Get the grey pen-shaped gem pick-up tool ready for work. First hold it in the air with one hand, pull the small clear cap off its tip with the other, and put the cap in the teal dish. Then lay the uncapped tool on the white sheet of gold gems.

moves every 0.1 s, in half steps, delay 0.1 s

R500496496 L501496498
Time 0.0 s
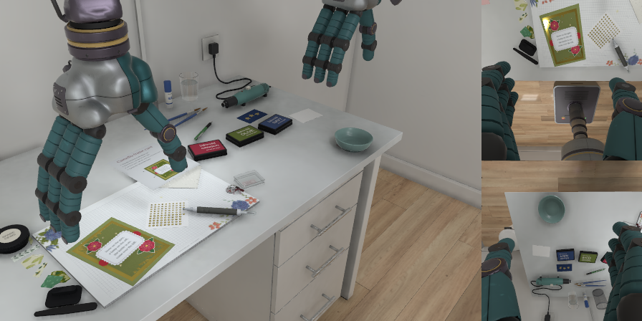C531 R572594525500600500431500428202t500381732i537616735m500616735r463616735e623449443 L452607401500600500569500572202t500620732i537383734m500383734r463383734e499444333

Li500497499r500497499
Li500483493r500483493
L500498496i500472487r500472487
Li500463478r500463478
hold
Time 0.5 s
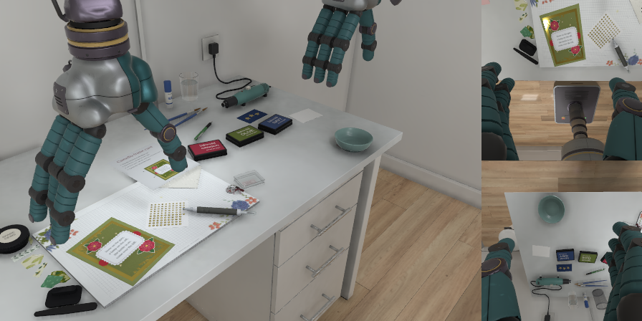C531 R572594525500600499431500428202t500381732i537616735m500616735r463616735e623449443 L452607401500600500569500572202t500620732i537362725m500383734r463362725e499444333

Li500480485r500480485
hold
hold
hold
Ri500504499r500504499
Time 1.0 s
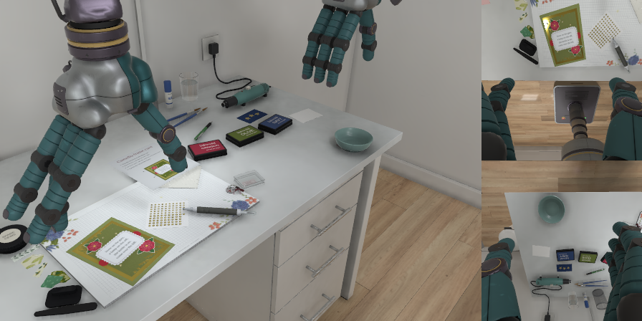C531 R572594525500600499430500428202t500381732i537616735m500616735r463616735e623449443 L452607401500600500569500572202t500620732i537336707m500383734r463336707e499444333

Ri500517493r500517493
Ri500528487r500528487
Ri500537478r500537478
Ri500527482r500527482
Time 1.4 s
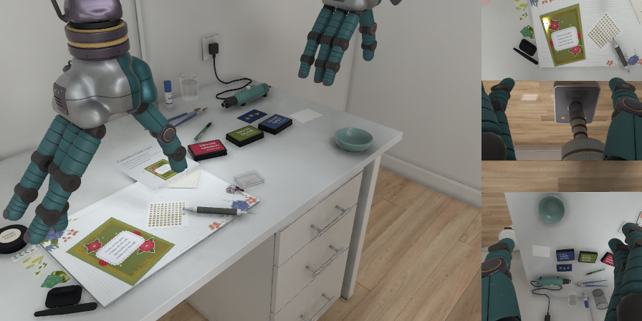C531 R572594525500600499430500428202t500381732i537638726m500616735r463638726e623449443 L452607401500600500569500572202t500619732i537336707m500383734r463336707e499444333

Ri500519485r500519485
Ri500510492r500510492
Ri500506495r500506495
Rt500501500 Lm500501500
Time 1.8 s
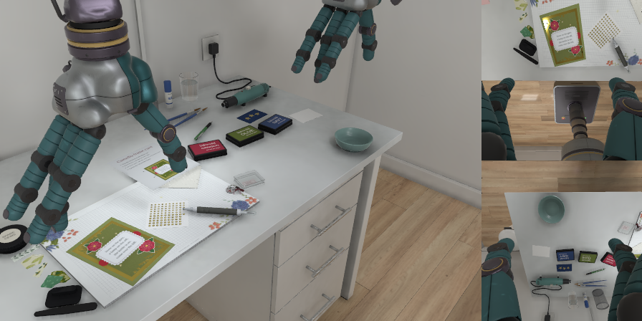C531 R572594525500600499430500428202t500380732i537664707m500616735r463664707e623449443 L452607401500600500569500572202t500619732i537336707m500383734r463336707e499444333

R495496491499506497500t500506500m500494500 L504500502500508500500t500494500m500506500
R489496480494518493500t500512500m500489500 L511502511499520502500t500488500m500512500
R480498470490526492500t500511500m500489500 L516506518499530502500t500489500m500512500
R478500465487530490500t500510499m500489499 L519508521498534504500t500491500m500511500
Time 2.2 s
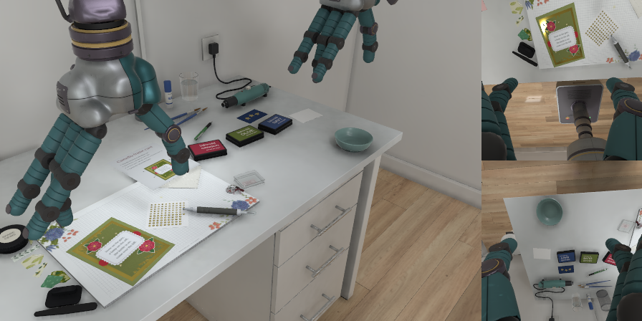C531 R571594524502600498427500432195t500387732i537661710m500610735r463661710e621450443 L453607402500600500574501567195t500613732i537336707m500390735r463336707e499444333

R478500465487530490500t500507499m500489499 L520510519498534504500t500493500m500511500
R480500466487530490500t500506500m500489500 L522508520498534504500t500494500m500511500
R480500466486530492500t500506500m500488500 L520508519499534502500t500494499m500511499
R480502464484530491500t500507500m500487500 L520508519499534502500t500493499m500511500
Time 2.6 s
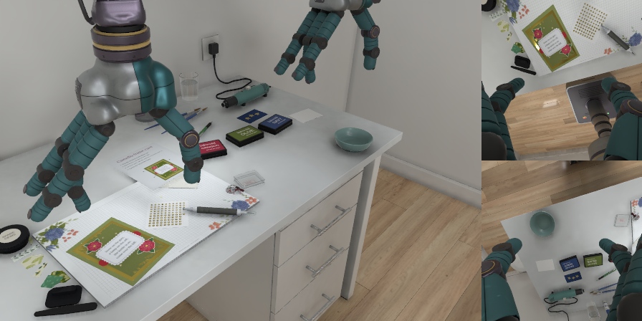C531 R566595516507599487412500452168t500398732i537661710m500594734r463661710e615453444 L457610408497600499590503544167t500602733i537336707m500407735r463336707e500446337

R481500466483530493500t500508500m500488500 L520510519498532504500t500492499m500512500
R480500466483528495500t500508500m500488500 L522508520500534504500t500492500m500513500
R481500466483528495500t500509500m500488500 L522508520501534503500t500491500m500512500
R482502464482530497500t500509500m500488500 L518506518501534503500t500491500m500512500
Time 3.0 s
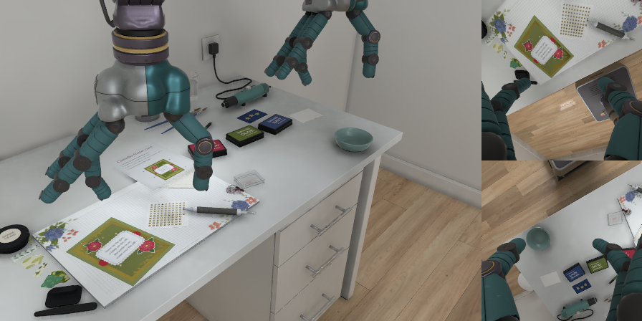C531 R562595509507596475404500473144t500407732i537661710m500579734r463661710e610459446 L461612412494600499598506520144t500593732i537336707m500422734r463336707e501447340

R481502466484530498500t500510500m500488500 L518508518499532502500t500490500m500512500
R483502467483530499500t500510499m500488500 L520508519500532504500t500490500m500512500
R482500464483530499500t500510500m500488500 L520508519500534504500t500490500m500512500
R484500465482530501500t500510500m500488500 L521508517501534503500t500490500m500512500e492518510
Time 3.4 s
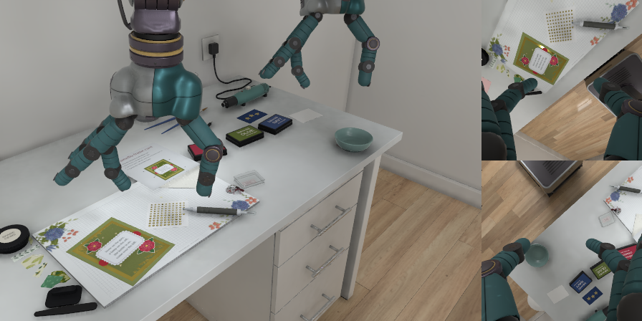C531 R558596503502593463400500494118t500418732i537661710m500564734r463661710e608464448 L465615417492600500600508496119t500583732i537336707m500436734r463336707e502449342

R482502464484530502500t500511500m500488500 L520508519501534503500t500490500m500512500e491520507
R484502465483530504500t500510500m500488500 L518510518503534503500t500490500m500512496
R485502463483530504500t500510500m500488500 L520510519503534503500t500490500m500512489
R486500466482532506500t500512500m500488500 L520508519501532503500t500488500m500511484
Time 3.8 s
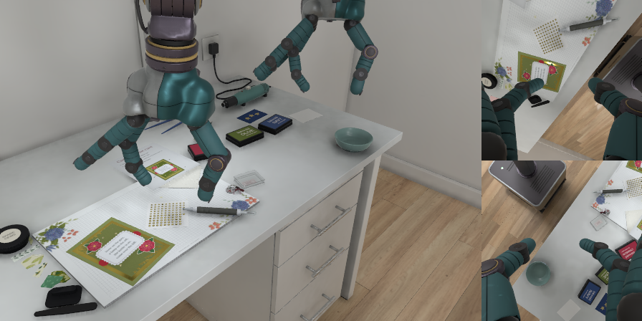C531 R554597496493588453401500516092t500429732i537661710m500549735r463661710e610467450 L469617421490599503595511471092t500572732i537336707m500451732r463336707e502451343

R484500465482532506500t500512500m500488500 L520510519501532503500t500488500m500512481
R484500465484530508500t500512500m500488500 L519512517503534503500t500488500m500511487
R485500463484530508500t500512500m500488500 L519514517504534502500t500488499m500510493
R485500463485530509500t500512500m500495500 L520512519504534502500t500488493m500508498
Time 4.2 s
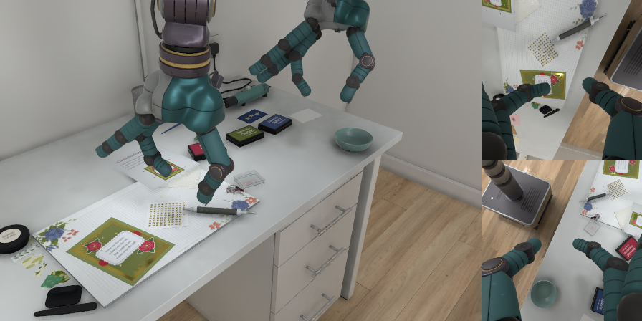C531 R551598489479582447407500538064t500442732i537661710m500535735r463661710e615467451 L473620426489599506585513448063t500558732i537336707m500467712r463336707e502453345

R487500464485532509500t500512500m500495500 L518514518504532502500t500488486
R487500464485532509500t500512500m500496500 L518516518504532502500t500489482
R487500464486532512500t500513500 L518516518504534502500t500489482
R485500463488530512500t500513500 L520516519504534502500t500490488
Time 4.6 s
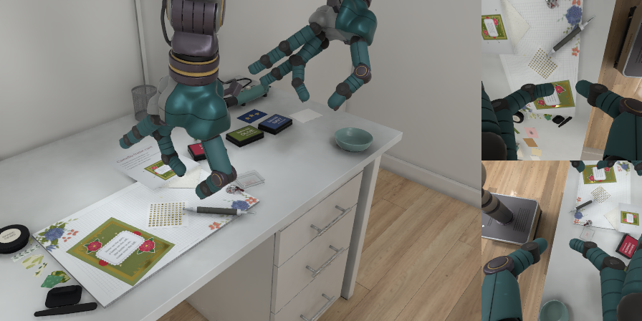C531 R547599482462575445418501557044t500456732i537661710m500528735r463661710e623464452 L477624431490599510570514430040t500542716i537336707m500473711r463336707e500455346

R487502462488530512500t500512500 L518518518504534502500t500492494
R486500462488530512500t500503499i500502498m500494499r500502498 L518518518506534502500t500494499
R487502462488532514500t500507497i500498501m500485495r500498501 L516520518506534502500t500495501
R486502462489532515500t500502500i500504496m500499500r500504497e544498503 L520520519506532502500t500506504m500503499
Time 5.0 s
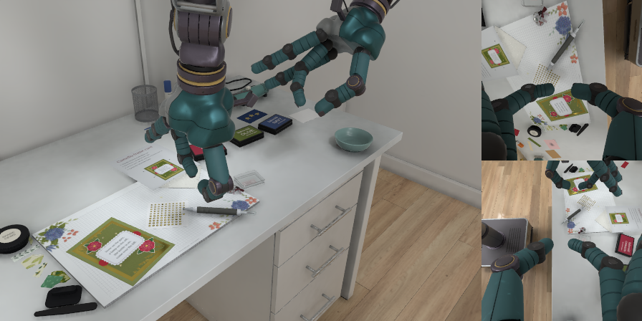C531 R543599475445567450432500574029t500467732i537660711m500524734r463660711e632461452 L480628435491599514549517415031t500532707i537336707m500473711r463336707e498460347

R486502462491532516500t500506499i500503497m500497499r500503497 L520522519504532502500t500498501m500499500e477540503
R484500461491530516500t500501502i500511490m500509503r500510491 L518522518504534502500m500499500
R486502460491530516500t500500501i500506494r500506494 L516524518504534500500
R486500460493532517500t500499501i500506494 L518524520506534500500
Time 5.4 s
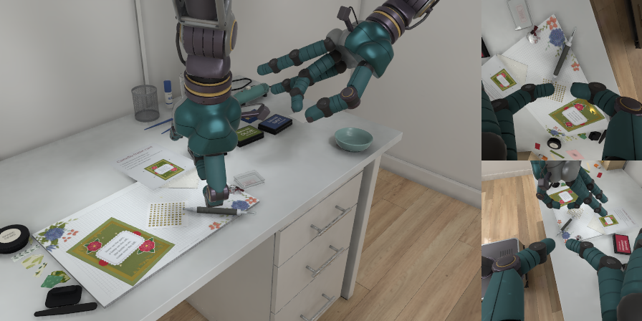C531 R539600468429557459450500587023t500471731i537659711m500522734r463660711e642459451 L484634440494598518526518405030t500531709i537336707m500473710r463336707e494466347

R486502460493532517500i500506494r500505495 L518526518506532500500
R486502460493532517500i500507494r500504496 L518526518506532500500
R486502462496528516500i500507494m500501500r500504496 L515524517504530500500
R489502465496526514500i500506494 L514522514504528500500
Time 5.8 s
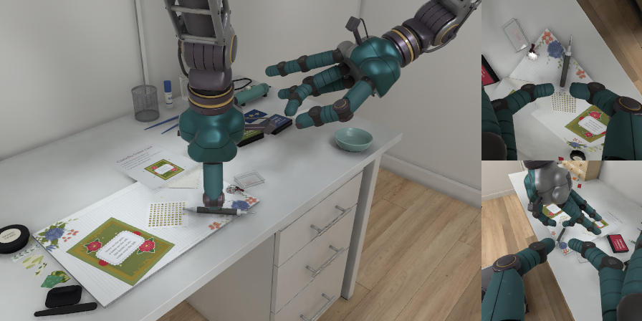C531 R535601461416547474471500596027t500471732i537661710m500526735r463659711e654462452 L488640444499598521502521402029t500530708i537336707m500473710r463336707e490474347

R493500475498518510500i500502498r500504496 L509514510504518500500
R499498487i500501498r500504496
Ri500505496r500504496 L500498500503500499500
R500496496r500504496 L499496497
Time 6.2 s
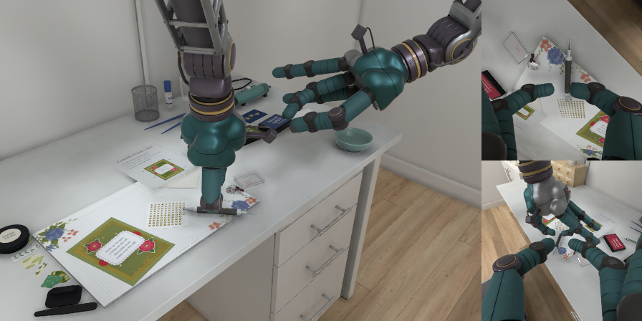C531 R534601457411543483482500598028t500471732i537660710m500527735r463657713e664467453 L490643446501598522492522403029t500530708i537336707m500473710r463336707e487480347

Rr500504496
Ri500502498r500509492
L502496496
R502496496r500509492
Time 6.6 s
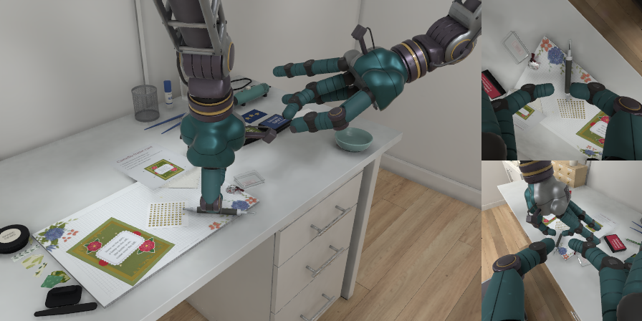C531 R534601457411542483481500598028t500471732i537664707m500527735r463657713e663467453 L490643447502597522492523403029t500530708i537336707m500473710r463336707e487480346

R500494494i500502498r500506494
Rr500506495
hold
hold
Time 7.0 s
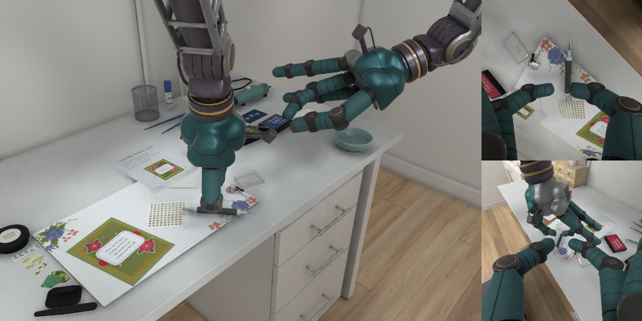C531 R534601457411542483481500598028t500471732i537662709m500527735r463661710e664467453 L490643446502597522492523403029t500530708i537336707m500473710r463336707e487479346

Rr500503497 L499520497t500500499
L497542497500502500500t500498499i500502501m500503499r500502501
L498558495t500498500i500500499m500502500r500500499
Rr500503497 L497552497t500499499i500499499m500502499r500499499
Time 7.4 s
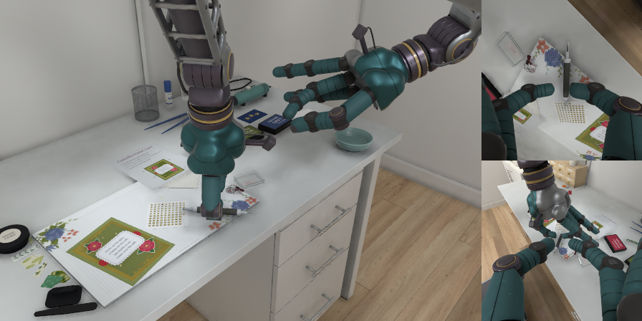C531 R534601457411543483481500598028t500471732i537662709m500527735r463662709e664467453 L490648446502598522491522403027t500529708i537339710m500474710r463339710e487483348

L502540496t500497499i500500499m500504499r500500499
L501524498t500500499i500494494m500501500r500494494
L501510498t500499500i500497497m500502500r500497497
Lt500500501i500496497m500499501r500496497
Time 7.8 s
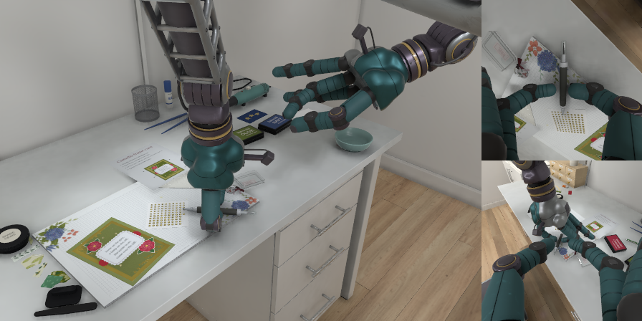C531 R534601457411542483481500598028t500471732i537662709m500527735r463662709e663467453 L489656446502598521491521403022t500527706i537345714m500477710r463345714e487489350

Lt500496502i500491492m500504501r500491492
R499496497 L501506498
Lt500495501m500505500
Lt500496501m500505500
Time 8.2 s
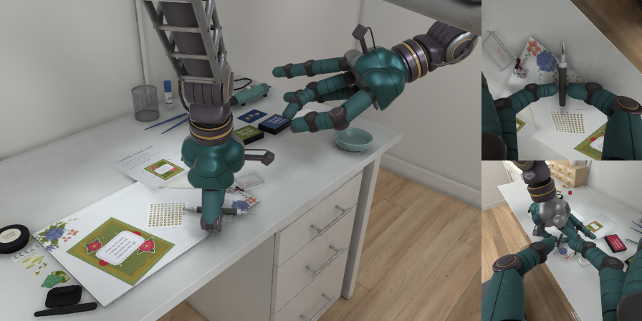C531 R534601456411542483481500598028t500471732i537662709m500527735r463662709e663467453 L489656446502598520491520403017t500525707i537340711m500480711r463340711e487489351

Lt500496501i500496496m500505500r500496496
Lt500496500m500505500
Lt500496500m500505500
Lt500496500m500501500
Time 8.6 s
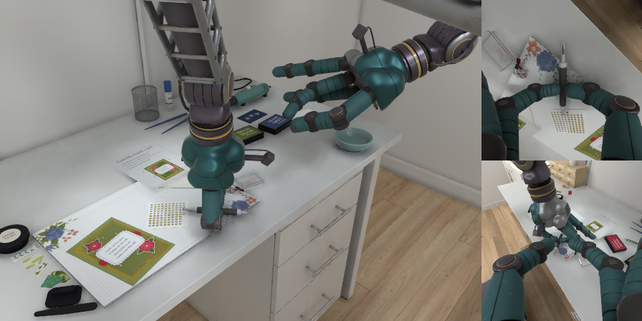C531 R534601457411542483481500598028t500471732i537662709m500527735r463662709e663467453 L489656446502598521491521403007t500521707i537341711m500485711r463341711e487489351

Lt500501500m500502499r500496496
Lt500499499i500500499m500504497r500500499
Li500505504r500505504
Lt500498500i500507506m500505498r500506505
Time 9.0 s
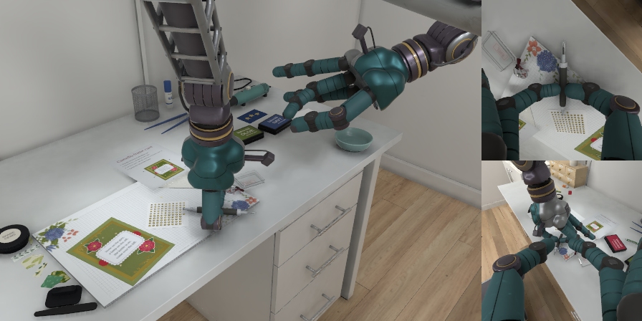C531 R534601457411542483481500598028t500471732i537662709m500527735r463662709e663467453 L489656446502598521491521403006t500520707i537344714m500486710r463345714e487489351

Li500505504r500505504
Li500503502r500503502
Li500503502r500503502
L501498498
L501490498i500504502r500503502
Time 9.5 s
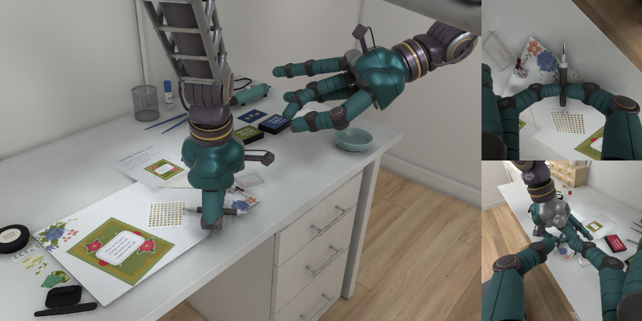C531 R534601457411542483481500598028t500471732i537662709m500527735r463662709e663466453 L489656446502598521491521403006t500521707i537352720m500486710r463353721e487489351

L501476498i500504503r500504502
L499458497t500497498i500505503r500504502e490486483
R490500494 L497440497500498496500i500505503r500504502
R469510491 L491430496495496491500i500501500r500506504
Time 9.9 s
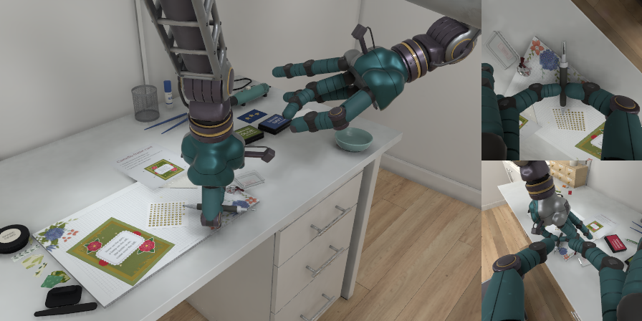C531 R534601457411542483481500598028t500471732i537662709m500527735r463662709e663466453 L489652446502597522491522403006t500521708i537356723m500487710r463357723e487486349

R443522487 L478432500491492485500i500502501r500507504
R428530485 L468450500488486478500i500504502
R423532483 L461464499484484470500
R421532482 L460468498485484468500i500504502r500503501
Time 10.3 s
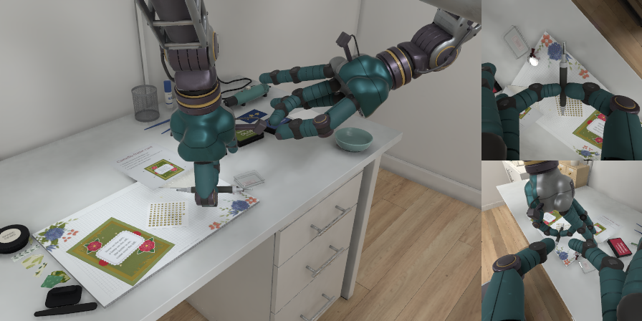C531 R524605455411542482480500598028t500471732i537662709m500527735r463662709e658473457 L486640446508598518498518402006t500521708i537361725m500487710r463364727e482485342

R423532483 L461466499485484468500i500504502r500503501
R423528483 L462466497488484467500
R434526486 L465470496490484468500i500504502r500501501
R448520489 L467474495492486473500
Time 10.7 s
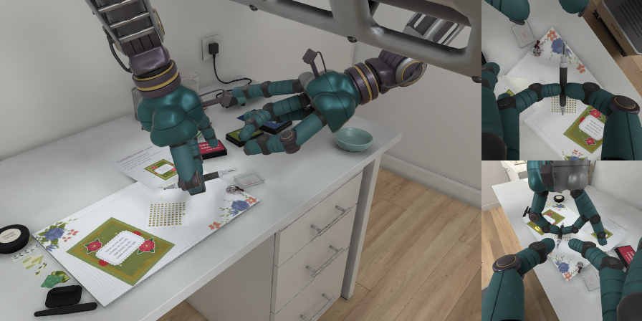C531 R508613452411542481480500598028t500471732i537662709m500527735r463662709e649484461 L479633446528595510512507401006t500521708i537366728m500487710r463368729e477498341

R469510491 L479480498493492480500
R487500495 L491488496498496490500
hold
hold
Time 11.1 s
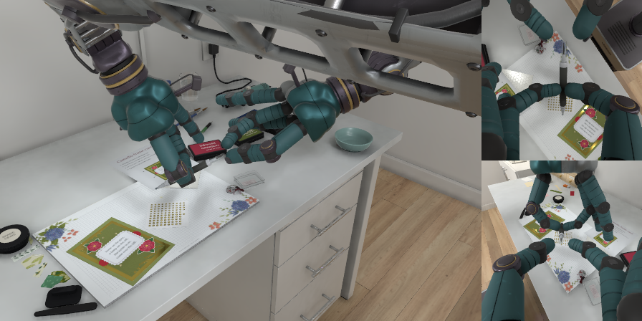C531 R500616450411542482480500598028t500471732i537662709m500527735r463662709e645489462 L474629446542591508519500402006t500521708i537368729m500487710r463368729e477508342

R501496498 L502496496500500500500
hold
hold
hold
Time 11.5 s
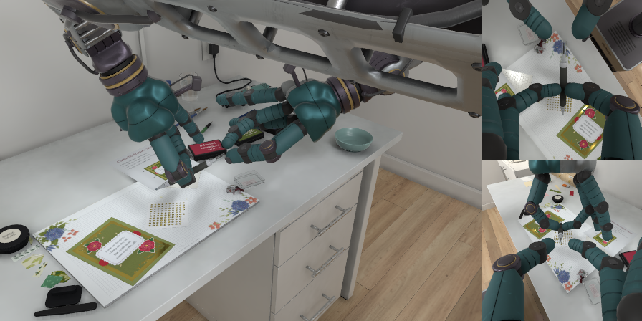C531 R500616450411543483481500598028t500471732i537662709m500527735r463662709e645489462 L474629446542591508519500402006t500521708i537368729m500487710r463368729e477508342

hold
L502492496
R501496498 L502492496
hold
hold
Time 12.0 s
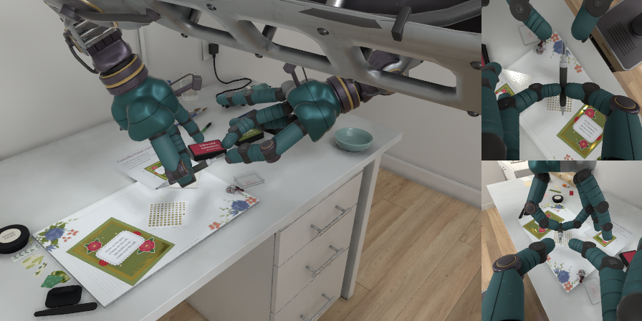C531 R500616450411543483481500598028t500471732i537662709m500527735r463662709e645489462 L475629446541591508519500402006t500521708i537368729m500487710r463368729e477507342

hold
R489504491t500504500i500502498m500496500r500503497 Lt500496498i500499499m500505498r500499499
R479514487t500503499i500501499m500495498r500502498 Lt500493497m500509496r500498499
R471516486t500502500i500502498m500498500r500503497 Lt500491495i500501500m500512494r500501500
R473512491t500502499m500496499r500503497 Li500504502r500504502
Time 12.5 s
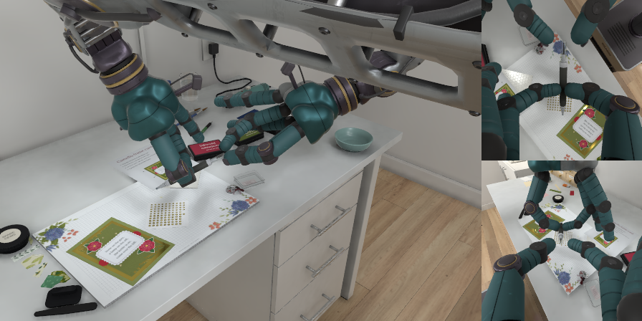C531 R499617450411542482480500598025t500472732i537661709m500525735r463661709e644491463 L475629446541591508519500402006t500521708i537368729m500487710r463368729e477507342

R483504493t500506498i500499501m500491497r500499500 L502496496t500491495i500506503m500513493r500505502
Rt500501500i500503497m500499500r500504496 Li500506503r500505502
Rt500504499i500501499m500495498r500502498 Lr500504502
Rt500501501i500504496m500502502r500508493
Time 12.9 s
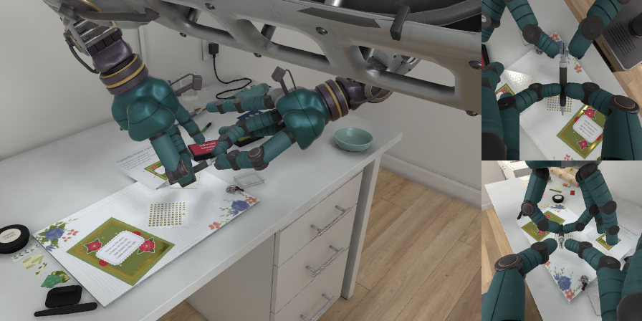C531 R495620449411542482480500598014t500476731i537660711m500518732r463657713e641494463 L475629446542591508519500402005t500520708i537372730m500486711r463371730e477507342

Rt500502501m500499502
Rt500502501
Rt500503501i500505495m500497501r500505495
Rt500504500m500495500
